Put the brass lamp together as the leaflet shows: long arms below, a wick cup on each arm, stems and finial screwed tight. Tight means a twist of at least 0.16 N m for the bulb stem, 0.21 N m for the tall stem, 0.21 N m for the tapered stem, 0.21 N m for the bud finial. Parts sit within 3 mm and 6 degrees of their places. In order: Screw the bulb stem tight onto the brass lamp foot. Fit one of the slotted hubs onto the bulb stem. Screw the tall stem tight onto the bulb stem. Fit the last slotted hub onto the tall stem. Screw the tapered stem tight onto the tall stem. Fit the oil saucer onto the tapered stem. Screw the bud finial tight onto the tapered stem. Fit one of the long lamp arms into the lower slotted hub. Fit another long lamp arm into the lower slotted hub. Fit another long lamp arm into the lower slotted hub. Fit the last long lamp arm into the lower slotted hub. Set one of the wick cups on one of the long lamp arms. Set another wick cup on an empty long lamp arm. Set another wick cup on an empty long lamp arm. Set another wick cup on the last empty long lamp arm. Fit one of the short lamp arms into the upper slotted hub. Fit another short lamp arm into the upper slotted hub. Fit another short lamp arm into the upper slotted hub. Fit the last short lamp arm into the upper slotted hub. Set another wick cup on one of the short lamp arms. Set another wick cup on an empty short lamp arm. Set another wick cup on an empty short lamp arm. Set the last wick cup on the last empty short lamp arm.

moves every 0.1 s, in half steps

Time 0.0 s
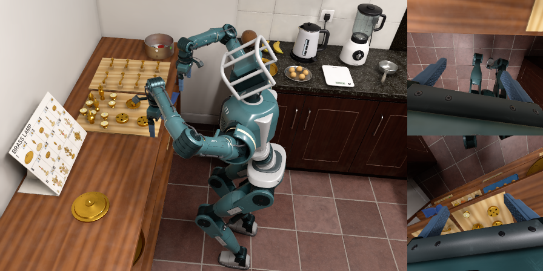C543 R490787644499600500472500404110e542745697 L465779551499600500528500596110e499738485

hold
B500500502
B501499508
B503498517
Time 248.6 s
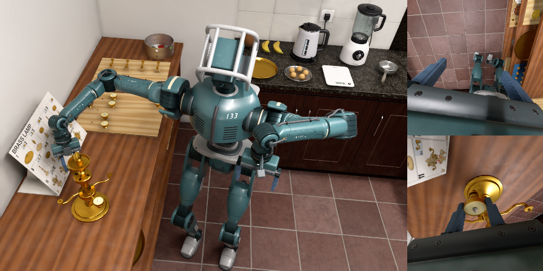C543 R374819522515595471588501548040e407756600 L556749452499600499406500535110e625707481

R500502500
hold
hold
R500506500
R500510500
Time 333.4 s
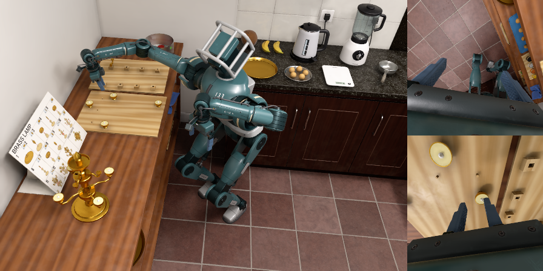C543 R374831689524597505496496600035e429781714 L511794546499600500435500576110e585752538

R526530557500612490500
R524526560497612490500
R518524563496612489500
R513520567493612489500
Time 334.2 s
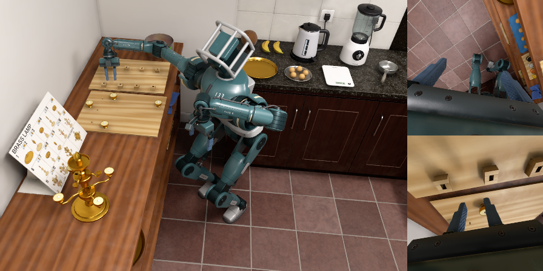C543 R378839721503590456600494495035e449799745 L511794546499600500435500576110e585752538

R475496621480608502500e560570540
R470492630479602507500e552558528
R470486640484592510500e543540519
R473482642486582514500e532526515
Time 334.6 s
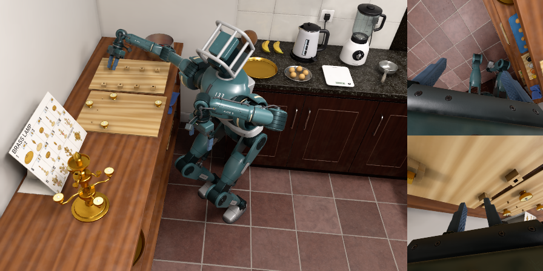C543 R372837750464582455572493430035e460812752 L511794546499600500435500576110e585752538

R473480645488576516500e521514509
R476482642492568517500e511504506
R479484632495558516500e503496502
R484494603497542513500
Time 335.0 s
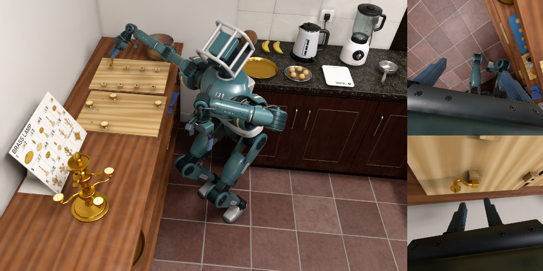C543 R368834779438573472533492406035e463813753 L511794546499600500435500576110e585752538

R488502567500526510500
R492504532502514504500
hold
hold
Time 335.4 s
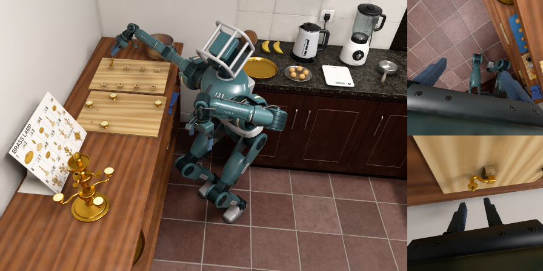C543 R367835785434572478524493403035e462812753 L511794546499600500435500576110e585752538

hold
R500500500
hold
R498500499
hold
R498498499
hold
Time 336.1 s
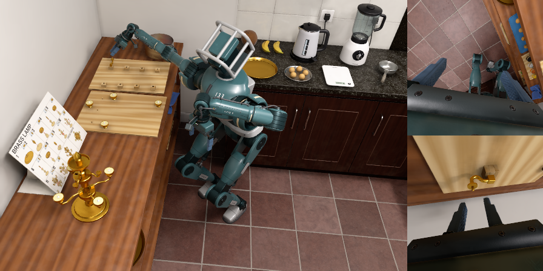C543 R367835785434572478525493403035e462812753 L511794546499600500435500576110e585752538

hold
hold
R498526493499498502500
R495550491
R497556495
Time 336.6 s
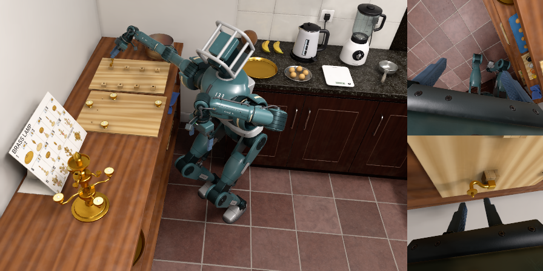C543 R366840784434571478525493403035e463814753 L511794546499600500435500576110e585752538

R500542497502500501465
R501526498
R500512500
hold
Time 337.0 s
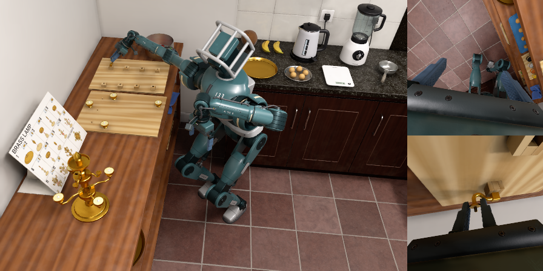C543 R366846783433571478525494403022e464817753 L511794546499600500435500576110e585752538

R500504500498500499500
hold
hold
hold
hold
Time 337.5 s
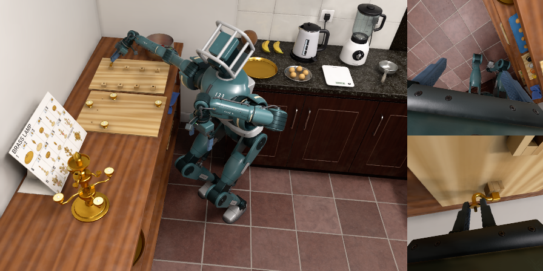C543 R366846784433571478525493403021e464817753 L511794546499600500435500576110e585752538

R500482500e498498496
R501460498
R500444490500496500500
R502440478500494500500
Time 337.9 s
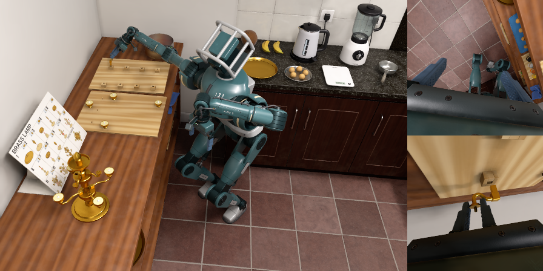C543 R366838782434571477527493404021e463815753 L511794546499600500435500576110e585752538

R503438454500490500500
R504438434500484500500
R505448440500484500500e501502498
R504464457500488500500
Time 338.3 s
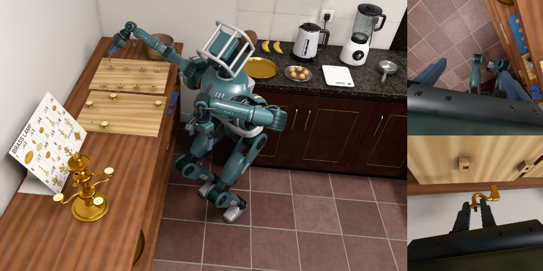C543 R367826771436571471536494407021e464814754 L511794546499600500435500576110e585752538

R502484478
R501494493
hold
hold
B501501500
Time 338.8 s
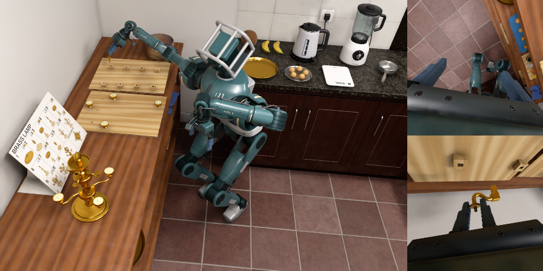C543 R367825769437571470537494407021e464814754 L511794546499600500435500576110e585752538

B504504500
B508508500
B512511500
B515515499
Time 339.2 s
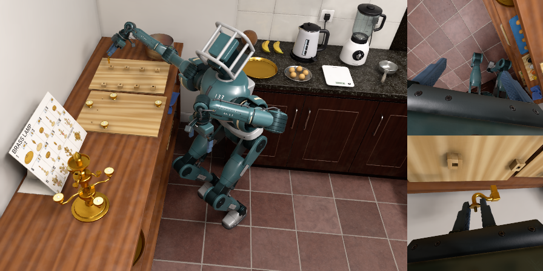C543 R367825765437571470537494407021e464814750 L510794542499600500435500576110e584752534

B519519499
B523523499
B526526499
B528528499
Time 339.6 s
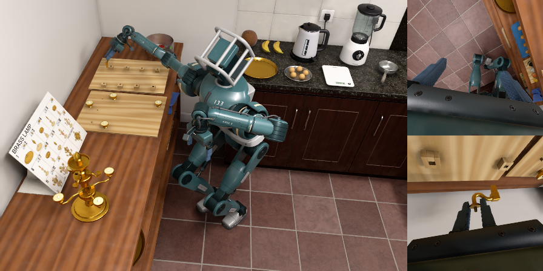C543 R366825752437571470537494407021e463814737 L509794529499600500435500576110e583752520

B531530499
B534533499
B536535499
B537537499
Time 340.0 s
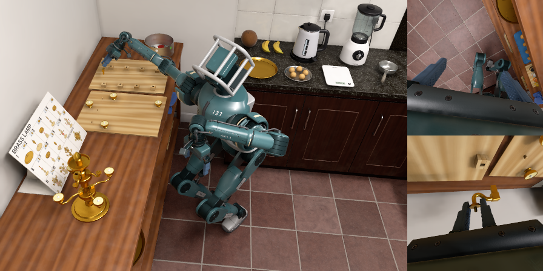C543 R364825733437571470537494407021e461814717 L507794509499600500436500576110e581752500

B538538498
B538538498
B539538499
B539539499
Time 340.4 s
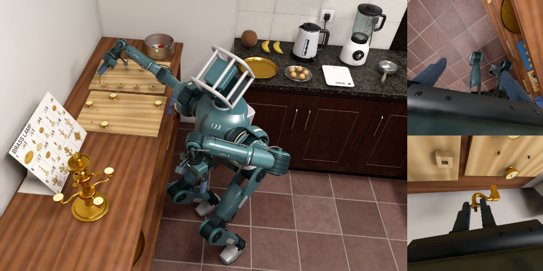C543 R363825710436571471536494407021e460814694 L504794486499600500436500577110e578752477

B538538498
B538537498
B536535499
B534534499
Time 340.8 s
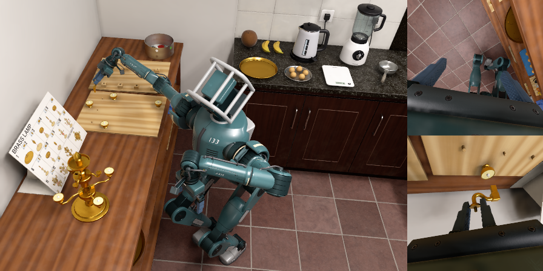C543 R361825688436571471536494407021e458814672 L501794463499600500436500577110e575752454

B532532499
B530530499
B527527499
B524523499
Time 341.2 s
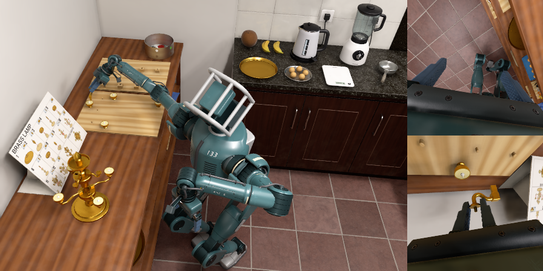C543 R360825670436571471535494407021e456814654 L499794445499600500437500577110e573752435

B520520499
B517517499
B513513499
B509509500
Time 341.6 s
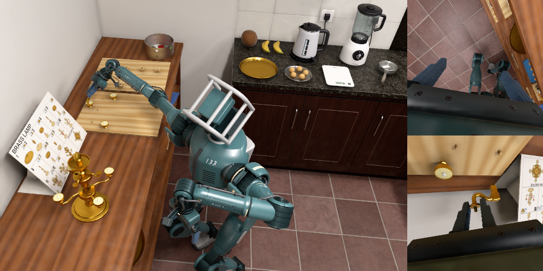C543 R359824660436571471535494407021e456814643 L498794434499600500437500577110e572752425

B505505500
hold
hold
hold
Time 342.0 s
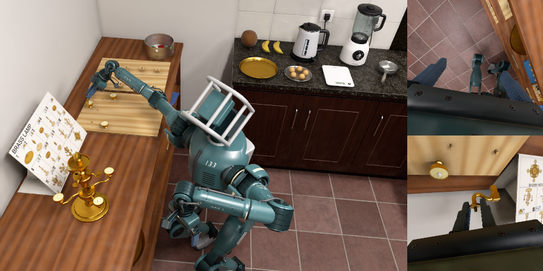C543 R359825658436571471535494407021e455814641 L498794433499600500437500577110e572752423

hold
hold
R497488469500492500500
R493476435500484500500
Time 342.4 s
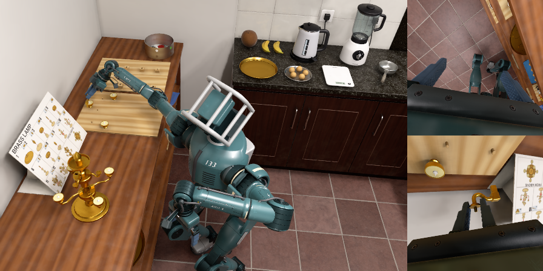C543 R358823654437571469539494408021e455814641 L498794433499600500437500577110e572752423

R493464400500474500500
R497460379501466498500
R501456368503462500500e478488490
R506456364502460501500e476488488
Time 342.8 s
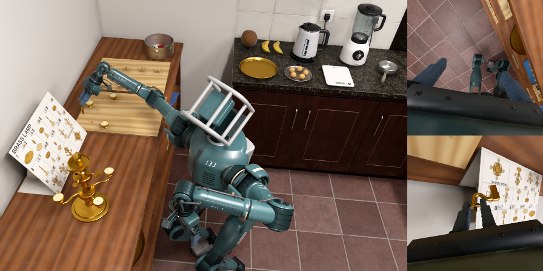C543 R358814628446572456560496420021e452811640 L498794433499600500437500577110e572752423

R509456367500460500500e476480488
R512460366500460500500e472472488
R516460364500458500500e467466484
R519460367500460500500
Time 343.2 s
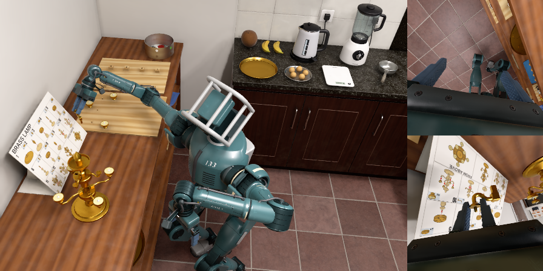C543 R360806599462573443581496441021e446806638 L498794433499600500437500577110e572752423

R522462367499460502500
R522464367499460502500
R521466368502460501500
R521468368502460501500
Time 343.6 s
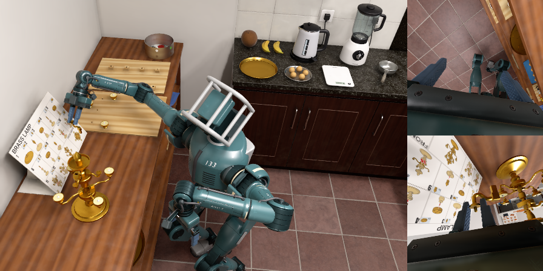C543 R365798571480573435595498468021e438796632 L498794433499600500437500577110e572752423

R519470367499462502500
R519472367499464502500
R517474367500466500500e457438432
R514476368499466502500e457438422
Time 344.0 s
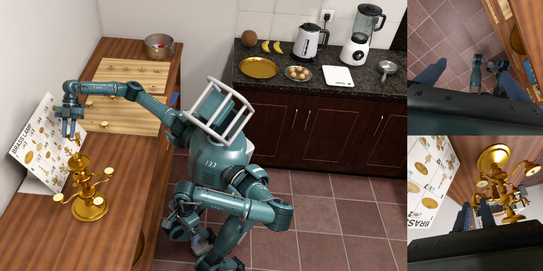C543 R369792542498573432600498495021e429784619 L498794433499600500437500577110e572752423

R511476368500468503500e457448409
R507482367500470503500
R501488370499472502500
R497494382499476502500
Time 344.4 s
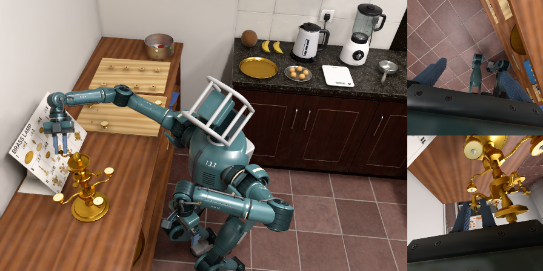C543 R370789513512573433598499517021e420775597 L498794433499600500437500577110e572752423

R496504409499484502500
R497512443499490502500
R496510476
hold
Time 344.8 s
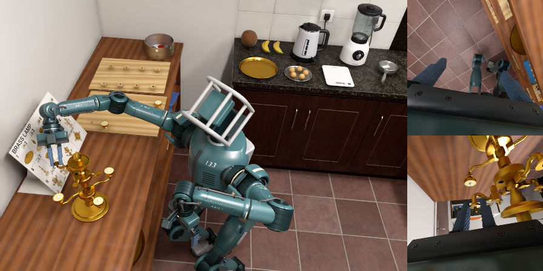C543 R369791502516573434597500524021e417774583 L498794433499600500437500577110e572752423

R499498502
hold
R503500500498500499500
R517502498494500495500
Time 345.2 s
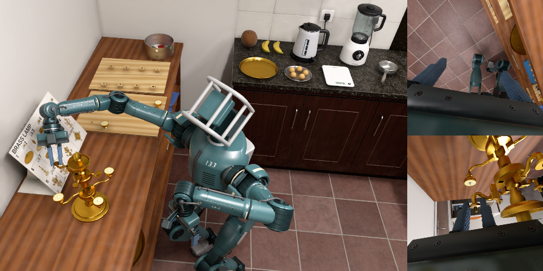C543 R370791502517572433597500524021e417774583 L498794433499600500437500577110e572752423

R528504497488500493500
R528504497485502493500
R522504497489502494500
R513506500494500498500
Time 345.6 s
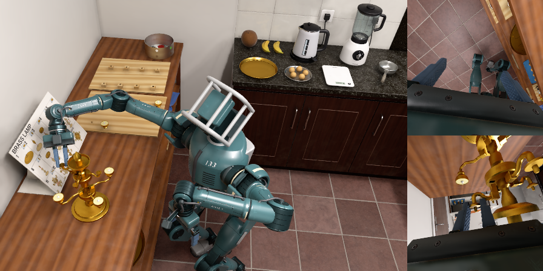C543 R375792502519566427597498523021e417777591 L498794433499600500437500577110e572752423

R504512501
R500516500
R500516500
hold
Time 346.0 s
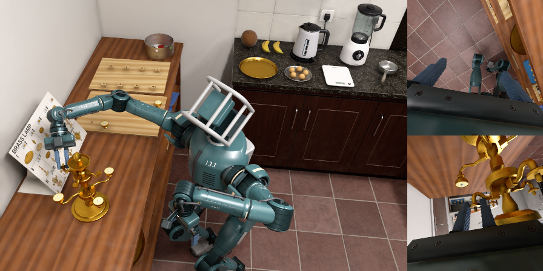C543 R375795502519565427597498523021e417779592 L498794433499600500437500577110e572752423

hold
hold
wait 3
R502498501
R502498501500500497500
